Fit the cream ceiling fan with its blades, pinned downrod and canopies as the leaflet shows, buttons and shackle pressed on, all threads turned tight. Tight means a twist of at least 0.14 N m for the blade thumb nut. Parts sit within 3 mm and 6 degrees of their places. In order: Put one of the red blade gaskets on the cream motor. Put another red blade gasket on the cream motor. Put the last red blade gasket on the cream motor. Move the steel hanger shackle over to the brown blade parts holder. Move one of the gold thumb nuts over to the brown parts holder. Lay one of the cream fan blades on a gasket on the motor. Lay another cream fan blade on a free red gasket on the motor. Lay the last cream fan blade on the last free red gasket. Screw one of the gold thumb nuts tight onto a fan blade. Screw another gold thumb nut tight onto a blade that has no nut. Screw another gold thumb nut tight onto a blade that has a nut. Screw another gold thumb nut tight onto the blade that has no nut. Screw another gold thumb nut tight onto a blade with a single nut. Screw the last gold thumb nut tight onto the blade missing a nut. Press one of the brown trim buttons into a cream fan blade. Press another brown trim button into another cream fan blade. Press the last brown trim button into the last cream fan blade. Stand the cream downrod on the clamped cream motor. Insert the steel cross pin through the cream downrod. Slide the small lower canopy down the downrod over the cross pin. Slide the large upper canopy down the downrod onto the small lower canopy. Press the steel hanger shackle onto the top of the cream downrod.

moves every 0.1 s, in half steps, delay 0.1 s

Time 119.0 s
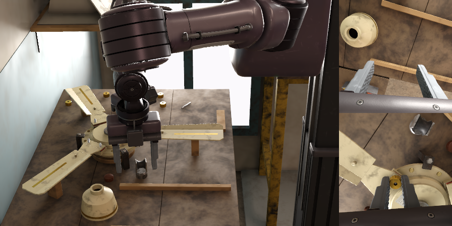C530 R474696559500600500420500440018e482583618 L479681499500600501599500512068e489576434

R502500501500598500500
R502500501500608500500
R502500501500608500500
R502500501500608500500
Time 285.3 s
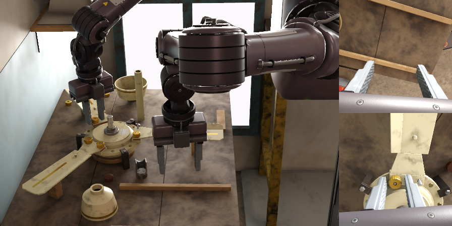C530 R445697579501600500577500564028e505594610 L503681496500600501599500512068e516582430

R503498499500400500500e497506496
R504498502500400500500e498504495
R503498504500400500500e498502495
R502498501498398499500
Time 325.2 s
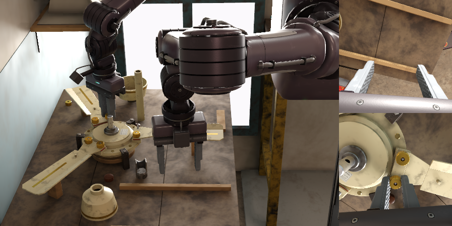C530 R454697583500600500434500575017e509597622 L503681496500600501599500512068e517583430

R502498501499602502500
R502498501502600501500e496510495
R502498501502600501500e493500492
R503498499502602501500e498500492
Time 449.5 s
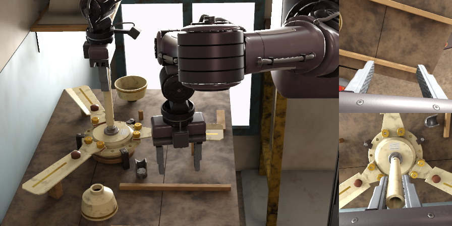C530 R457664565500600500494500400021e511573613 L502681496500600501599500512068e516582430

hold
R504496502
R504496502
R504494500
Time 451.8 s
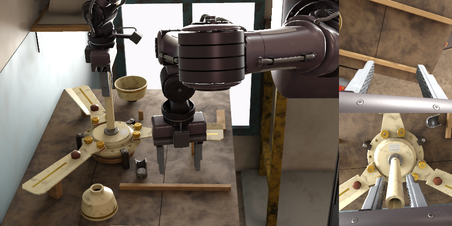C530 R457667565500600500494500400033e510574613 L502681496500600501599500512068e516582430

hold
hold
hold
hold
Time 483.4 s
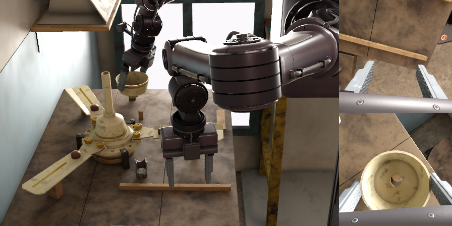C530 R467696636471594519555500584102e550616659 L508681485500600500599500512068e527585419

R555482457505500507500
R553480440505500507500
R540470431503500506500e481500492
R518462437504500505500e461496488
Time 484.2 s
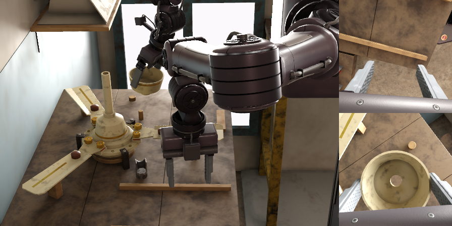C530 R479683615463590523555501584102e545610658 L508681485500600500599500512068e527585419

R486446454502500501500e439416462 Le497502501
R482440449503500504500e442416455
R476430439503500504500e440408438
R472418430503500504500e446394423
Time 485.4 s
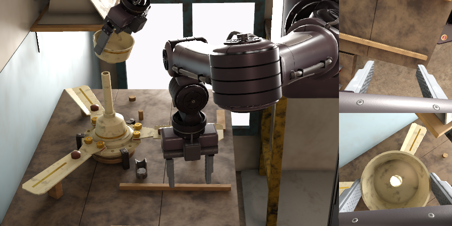C530 R462636571454584530555500584102e527546608 L508681484500600500599500512068e527584419

R490508472
R495528488
R499532497501500503500
R504524500
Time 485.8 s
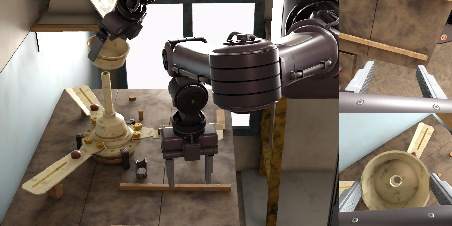C530 R459638563452582531555500584102e526546599 L508681484500600500599500512068e527584419

R504512500500500500500
hold
hold
hold
R503498504
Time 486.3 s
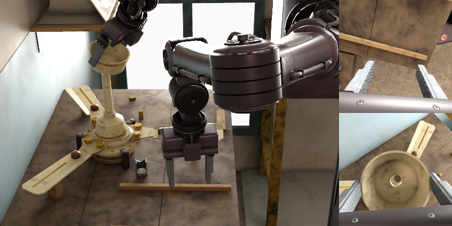C530 R459641563452582532555500583102e524547597 L508681484500600500599500512068e527584419

hold
R504498505
R503498506
hold
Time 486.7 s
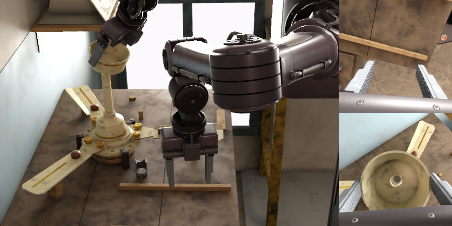C530 R459641563452582532555500584102e524547598 L508681484500600500599500512068e527584419

hold
hold
R502500501
R504504500
R504506500498500499500
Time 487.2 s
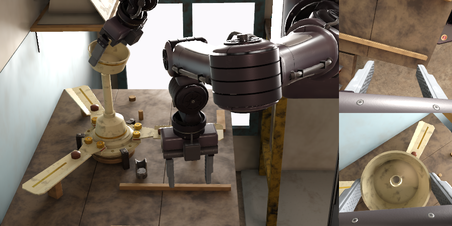C530 R459641564452582532555500584102e524547598 L508681484500600500599500512068e527584419

R502506501
R500504504
R499500506
R497498505
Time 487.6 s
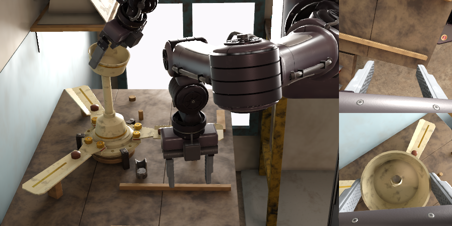C530 R459642564453582531555500583102e523548598 L508681484500600500599500512068e527584419

R497498505499500497500
R497500505497500494500
R496500507492500489500
R496502507491500488500
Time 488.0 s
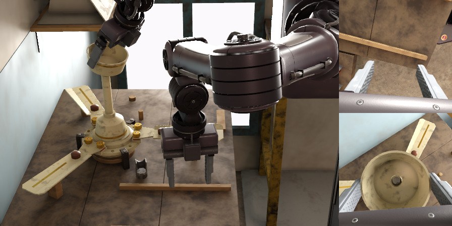C530 R458642564454583531555500584102e523548599 L508681484500600500599500512068e527584419

R496504507490500485500
R497504505489500483500
R498504504488500484500
R500506504491500488500
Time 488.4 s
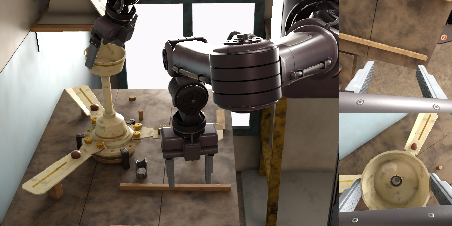C530 R457643565464590524555500584102e522550604 L508681484500600500599500512068e527584419

R502506505494500490500
hold
hold
hold
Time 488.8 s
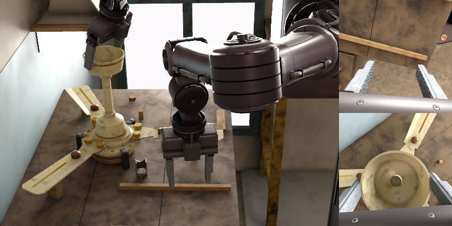C530 R456645566472594519555500584102e521552606 L508681484500600500599500512068e527584419

hold
R502510501
R502526501e489510494
R504542502e485516494
R504554502e480524496
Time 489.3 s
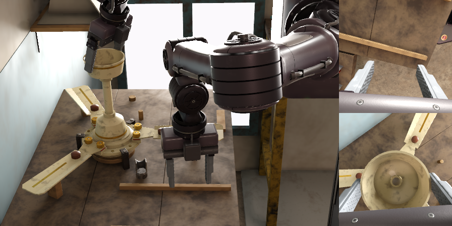C530 R456647566472594519555500584102e520553606 L508681484500600500599500512068e527584419

R502560501e476530494
R504560502e472542501
R504558502e470550509
R504554502
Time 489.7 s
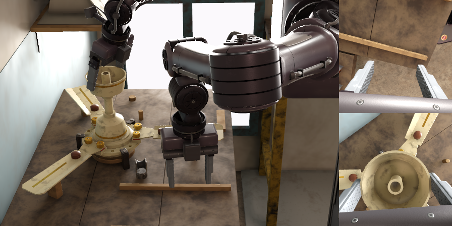C530 R456660566472594519555500584102e515560605 L508681484500600500599500512068e527584419

R503542504
R502528501
R503512499
hold
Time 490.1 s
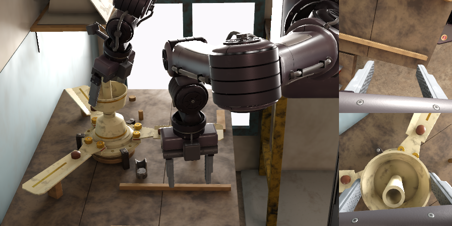C530 R456670566472594519555500584102e512566605 L508681484500600500599500512068e527584419

R504500502
hold
R503500504498500499510
hold
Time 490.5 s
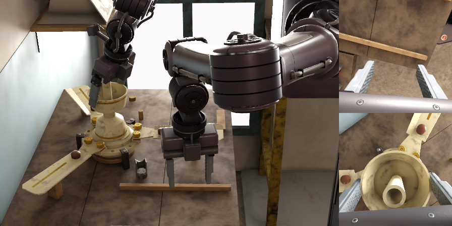C530 R456671566472594519555500584102e511566605 L508681484500600500599500512068e527584419

hold
hold
hold
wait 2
R502486501 L489494494
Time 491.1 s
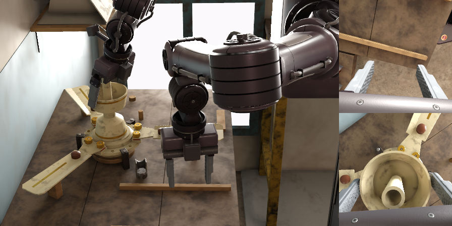C530 R456671566472594518555500584110e512567606 L508681484500600500599500512068e527584419

R502468501 L476488485
R502440501 L456482472
R504416502500498500460 L441478459
R505402498501496498460e530452500 L435474456
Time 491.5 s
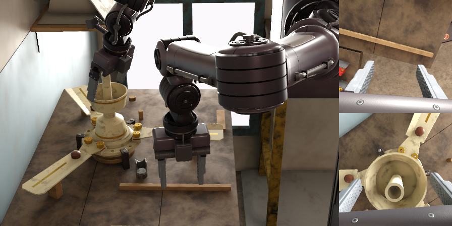C530 R456666566472594518555500584110e514563607 L504679482500600500599500512068e530584418

R506396497503490495460e533450493 L438474459
R510408490503476490500e530460491 L454480471
R517434482504462484500 L473488483
R523466474504446480460 L488494493
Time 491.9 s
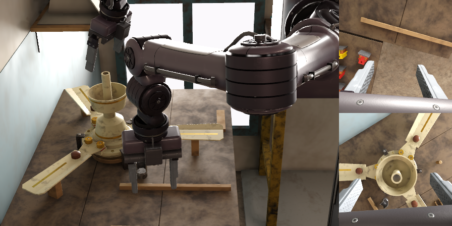C530 R457642564474595517546497589101e521553607 L488674472500600500599500512068e532583416

R527496467504434475461
R532520463503426474500
R534536459500422475500e488506480
R538548455496418478500e486510479
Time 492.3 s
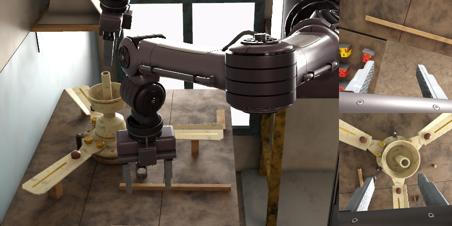C530 R463640557485598510498490599063e522550604 L487673471500600500599500512068e532583416

R539554453495418479500
R538556455497418485500
R535558457497416489500
R531558464497416494500
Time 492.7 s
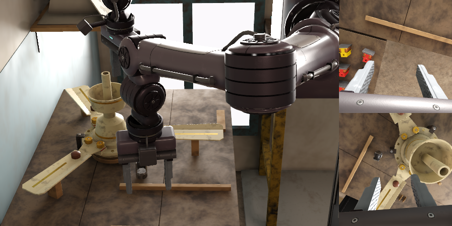C530 R470652546497600502438496579048e519553599 L487673471500600500599500512068e532583416

R526558473497416496500
R521564477498418499500
R518572480498420499500e478532470
R515586485498434499500e466554479
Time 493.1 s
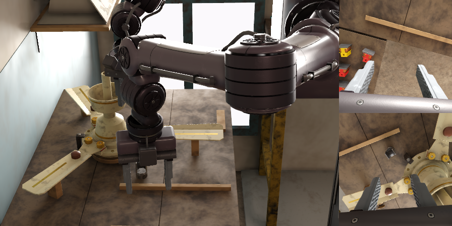C530 R476666539500600501403500525048e516556592 L487673471500600500599500512068e532583416

R510596490499452502500e457576491
R507592495499472502500e460580494
R504580500500488500500e470572497
R504556502500496500500e479556500
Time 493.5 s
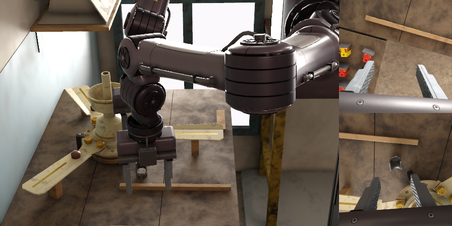C530 R478686536500600500401500487048e508571589 L487673471500600500599500512068e532583417

R504534502e488536501
R504512502499500502500e495518502
R502502501e498508499
R502498501
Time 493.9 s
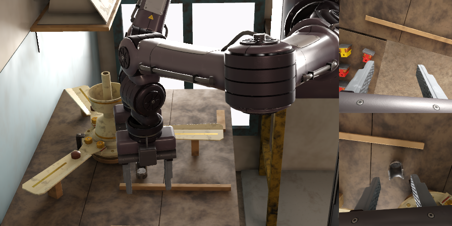C530 R478695536501600500401501485048e505579589 L487673471500600500599500512068e532583416

hold
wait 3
R502498501 L503498504
hold
hold
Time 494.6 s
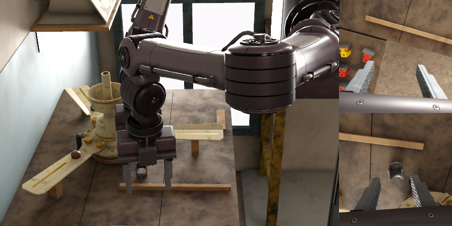C530 R478695536500600500401500485048e505579589 L487673471500600500599500512068e532583417

hold
R501516503500498500500e494522499
R501534503500496500500e489542503
R503540504e490542497
R501538503500498500500e492540498
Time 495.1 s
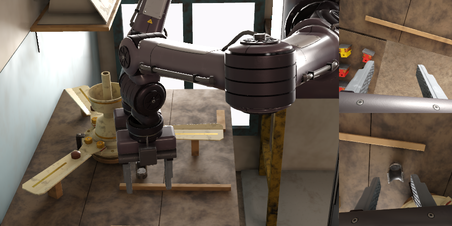C530 R478699536500600500401500483048e504583590 L487673471500600500599500512068e532583417

R502534501e493544501
R504530502e496534500
R503516504e498516499
hold
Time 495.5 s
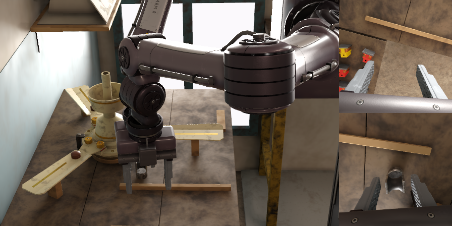C530 R478707536500600500402500483048e503591590 L487673471500600500599500512068e532583417

R502498501
R502498501500500500468
hold
hold
hold
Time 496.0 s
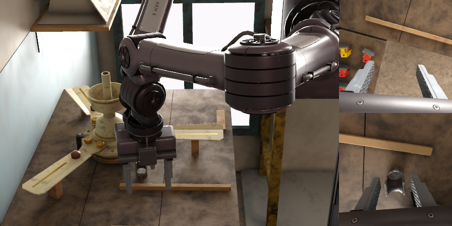C530 R478708536500600500402501483048e503592590 L487673471500600500599500512068e532583417

hold
hold
hold
hold
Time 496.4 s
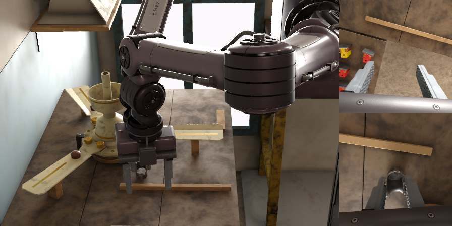C530 R478708536500600500402501483027e503592590 L487673471500600500599500512068e532583417

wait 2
R512490499
R522476498
R530454500499502502500
R537434504
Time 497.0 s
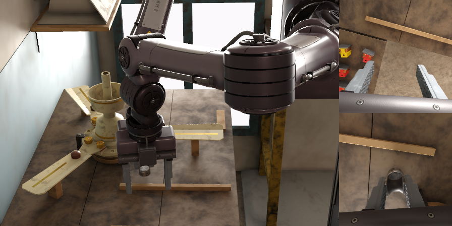C530 R480705536500600500402500482027e503590591 L487673471500600500599500512068e532583417

R531416510500506500500
R520404518501510498500
R500398530501512498500
R480398537500512500500
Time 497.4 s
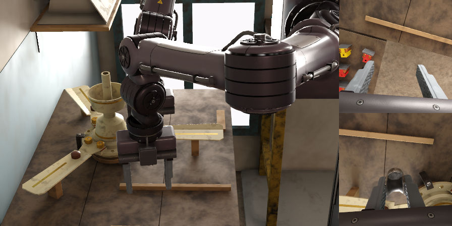C530 R486685538500600500401500488027e506579598 L487673471500600500599500512068e532583417

R466402541500512500500
R457406545501510498500
R450408546501510498500
R447412547500508500500
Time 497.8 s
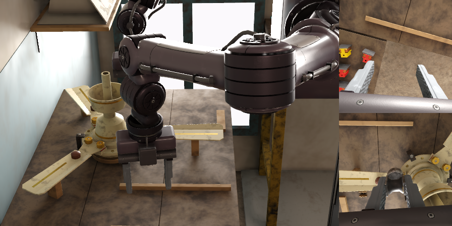C530 R479666546500600500400500496027e512567607 L487673471500600500599500512068e532583417

R446416550500508500500
R445422552500508500500
R447432551500506500500
R455446546502506501500
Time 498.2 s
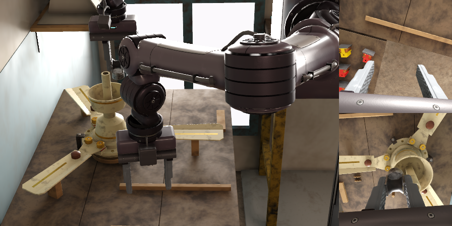C530 R466647557501600500400501502027e517560610 L487673471500600500599500512068e532583417

R466466534
R479486523499502502500
R489500512
R498506508
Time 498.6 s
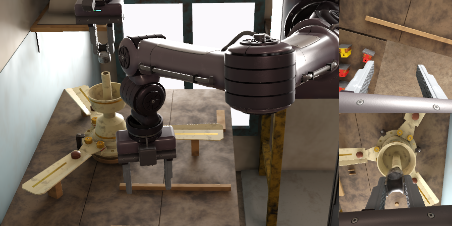C530 R457639564500600500400500506027e518557609 L487673471500600500599500512068e532583417

hold
hold
R502500501
hold
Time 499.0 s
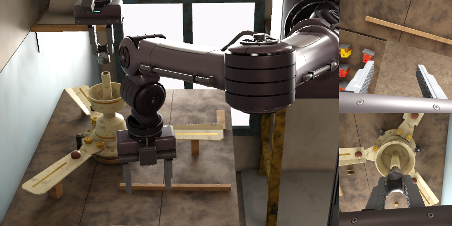C530 R457640565500600500400500506027e518558609 L487673471500600500599500512068e532583416

hold
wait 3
R505498503
hold
hold
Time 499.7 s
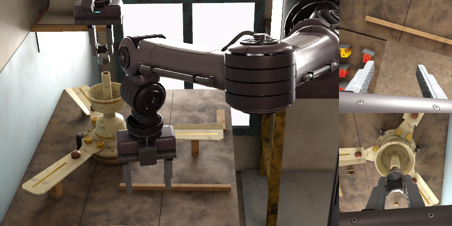C530 R457640565500600500400500505027e518558609 L487673471500600500599500512068e532583416

hold
R503500504
R503504504493502501500
R504508505488502501500
R505508507488500501500
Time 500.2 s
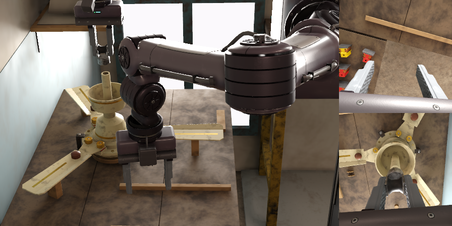C530 R457641565500600496400500506027e518558611 L487673471500600500599500512068e532583417

R503508506490500501500
R503508504490500501500
R503508504488500501500
R503506506488500501500e504506518
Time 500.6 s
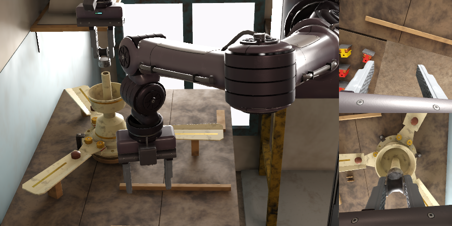C530 R457643566499599488400500506027e519561617 L487673471500600500599500512068e532583416

R503506506490500501500
R504506505490500501500
R503508506488500501500
R503508506488500501500
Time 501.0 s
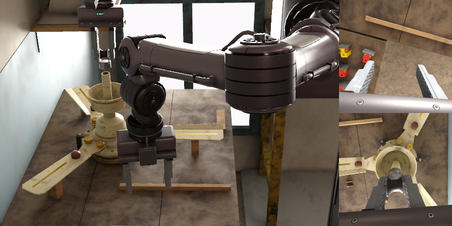C530 R457645567499598482400500506027e520563623 L487673471500600500599500512068e532583416

R503508506491500500500
R503506504493500501500
R504506502
R504506500
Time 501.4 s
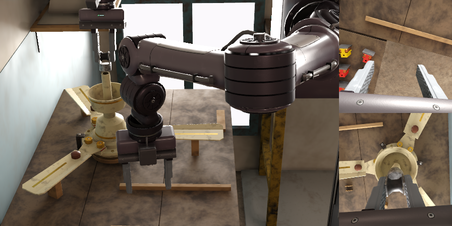C530 R457647568498597474400500506027e521565628 L487673471500600500599500512068e532583416

R503504499
R501502498
R502502496
R503500495
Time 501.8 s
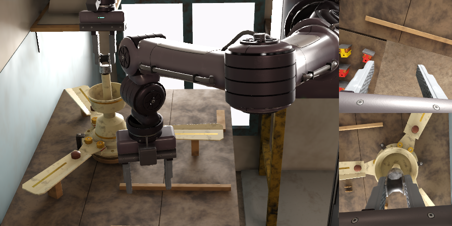C530 R457648567498597474400500506027e521566628 L487673471500600500599500512068e532583416

R503498495503500499500
R503498495509500500500
R502500496516500500500
R502502496522500498500
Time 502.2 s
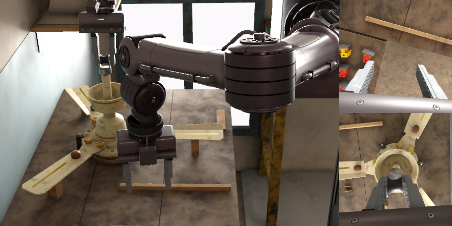C530 R457648566499598479400500506027e520565625 L487673471500600500599500512068e532583416

R502504496523500499500
R503506499522500501500
R504508502521500500500
R503508504513500498500
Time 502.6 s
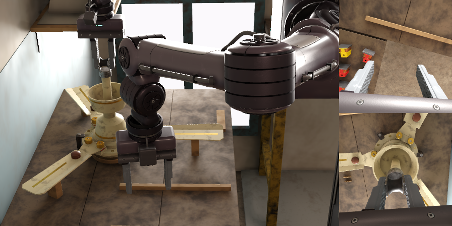C530 R457650565500600496400500506027e517562614 L487673471500600500599500512068e532583417

R504508502504500500500
R503508504
R503504504
hold
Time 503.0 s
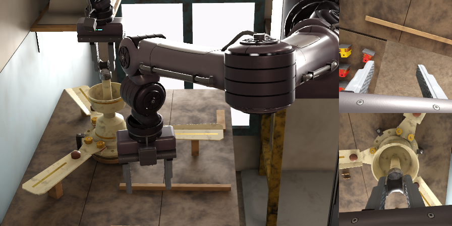C530 R457651565500600500400500506027e515562610 L487673471500600500599500512068e532583417

hold
hold
R504506502
R504512502499498497500
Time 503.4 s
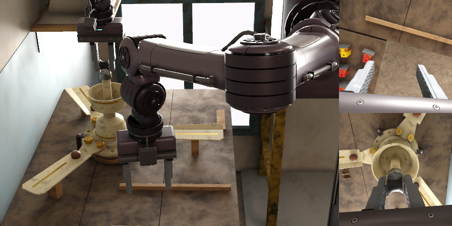C530 R457651565500600500400500506027e515562610 L487673471500600500599500512068e532583417

R504516502
R503520504
R503526504
R504530502
